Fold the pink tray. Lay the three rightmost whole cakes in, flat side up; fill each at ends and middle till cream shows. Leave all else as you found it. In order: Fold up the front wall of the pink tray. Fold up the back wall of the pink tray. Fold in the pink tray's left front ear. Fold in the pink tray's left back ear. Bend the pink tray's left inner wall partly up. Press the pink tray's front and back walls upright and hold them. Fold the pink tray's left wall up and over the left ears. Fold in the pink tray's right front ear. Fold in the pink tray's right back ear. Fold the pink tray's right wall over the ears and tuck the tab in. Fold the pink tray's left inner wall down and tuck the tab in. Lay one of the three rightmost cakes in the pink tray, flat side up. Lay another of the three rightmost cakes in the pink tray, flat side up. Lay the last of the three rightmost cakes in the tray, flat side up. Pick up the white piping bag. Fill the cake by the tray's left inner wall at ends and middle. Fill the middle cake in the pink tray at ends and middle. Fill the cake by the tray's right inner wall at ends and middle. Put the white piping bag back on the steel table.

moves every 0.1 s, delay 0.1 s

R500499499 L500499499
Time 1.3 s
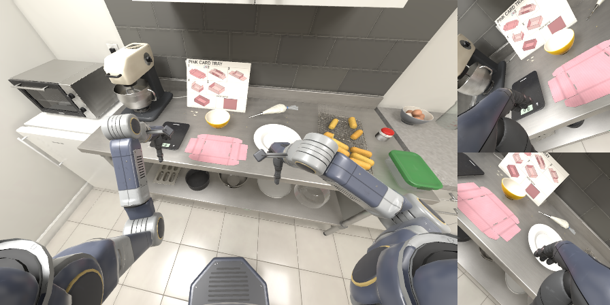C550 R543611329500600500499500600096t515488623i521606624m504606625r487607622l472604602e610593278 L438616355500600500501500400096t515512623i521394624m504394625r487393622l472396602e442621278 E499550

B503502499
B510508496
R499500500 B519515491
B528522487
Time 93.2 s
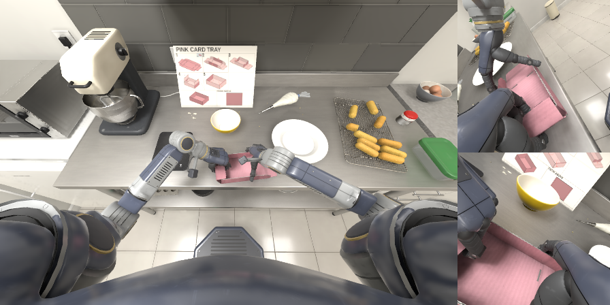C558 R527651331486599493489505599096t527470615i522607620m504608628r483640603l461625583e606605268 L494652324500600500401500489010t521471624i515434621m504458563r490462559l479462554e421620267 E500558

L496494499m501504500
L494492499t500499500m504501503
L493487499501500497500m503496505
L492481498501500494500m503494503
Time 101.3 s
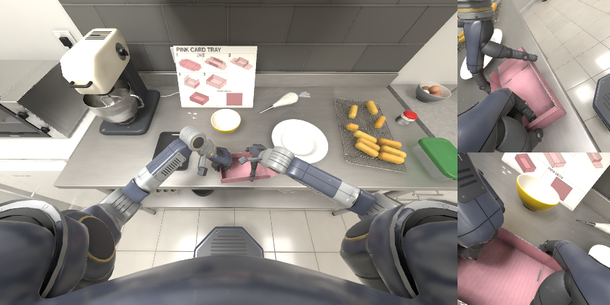C558 R527651331486599493489505599096t527470615i522607620m504608628r483640603l461625583e606605269 L494653325482598499402482488000t517461622i518446621m507455563r490457556l478459551e422616277 E500558

L499510498499500502500
hold
hold
R499502498t500505503i500494502m501494501
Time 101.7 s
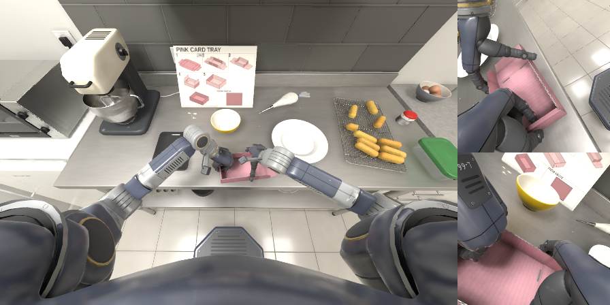C558 R527651331486599493489505599096t527470615i522607620m504608628r483640603l461625583e606605269 L494653325478598498403478488000t517462622i519448621m507455563r490457556l478459551e422615279 E500558

R499500498t500501500i500499500m500499500
R499496498t500498499i500501499m500501499r500501499
R499490499t500497498i500502499m500502499r500503497
R499480499t500495496i500503497m500503498r500504496
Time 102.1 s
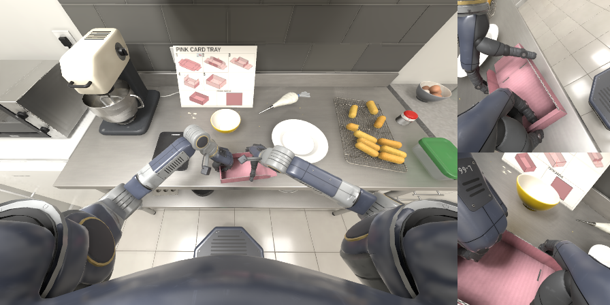C558 R527650330486599492489507599096t528471615i522609619m503611627r483640603l461625583e605605269 L494653325478598498403478488000t517462622i519448621m507455563r490457556l478459551e422615279 E500558

R500474499t498494494i500509494m500510493r501502497l502500500
R500476500t494494493i500515490m500517486r503495501l505500500
R500482500t492494492i499515491m500519484r503493502l506500500
R500490499t493497496i499510494m501510489r502496500l505500500
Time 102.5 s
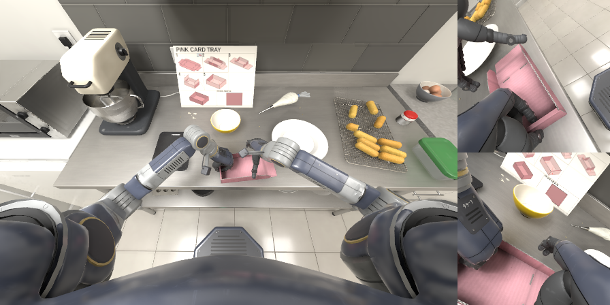C558 R527640330486599492489507599096t524463608i522621612m503624617r485639601l465625583e606603272 L494653325478598498403478488000t517462622i519448621m507455563r490457556l478459551e422615279 E500558

Rt494500498i499505497m501504494r502495502
Rt496501500i500503499r501495502l502500500
Rt497501500m500500499
Rr500498501
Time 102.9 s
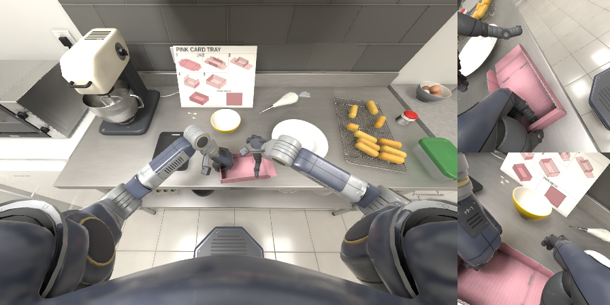C558 R527638330486599492489507599096t516463606i521630607m504631608r487632603l469625583e606602273 L494653325478598498403478488000t517462622i519448621m507455563r490457556l478459551e422615279 E500558

Rt499502502i499497503m500492503r500498502
Rt501508508i497490509m499461507r499481508l500494507
Rt501516513i495483513m500428490r500435504l504459522
R499500500t498519513i495483511m502428467r502418477l508424506
Rt500516509i497484508m503455461r503436453l509425470
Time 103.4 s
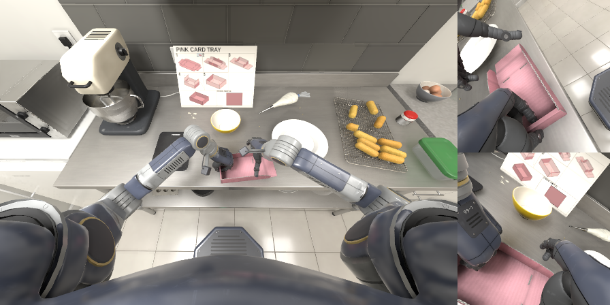C558 R527638330486599492489507599096t516471614i518621616m503588614r486604613l470613595e606602273 L494653325478598498403478488000t517462622i519448621m507455563r490457556l478459551e422615279 E500558

Rt501510505i499491504l506458457
Rt501505502l501491472
Rl501499493
Rl501500498
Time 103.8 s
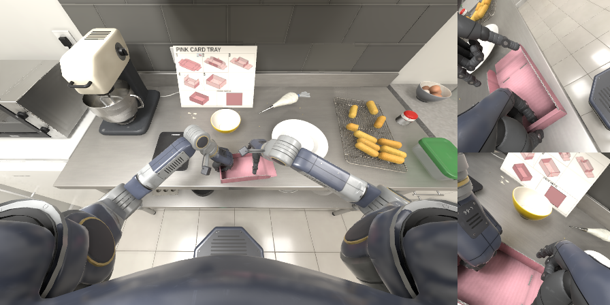C558 R527638330486599492489507599072t516487623i515606623m506543575r489541567l478539564e606602273 L494653325478598498403478488000t517462622i519448621m507455563r490457556l478459551e422615279 E500558

Rl501500498
hold
Rl500500498
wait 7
R505500497501500499500t499510501i500489502
